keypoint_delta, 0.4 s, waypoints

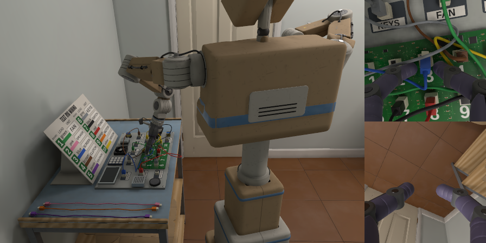R 438 541 1277, -8 98 16, -89 0 -45, 26, tips 0 -21 146, 0 21 147. L -196 724 1166, -35 93 -5, 16 12 98, 18, tips 0 18 146, 0 -17 146. Base. Camera 772, -2 45 89, 100 5 0

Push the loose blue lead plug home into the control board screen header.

R500500500504500502496500498t500499500i500501500 L499500499500499496502500506t500496500i500505500 B500500500
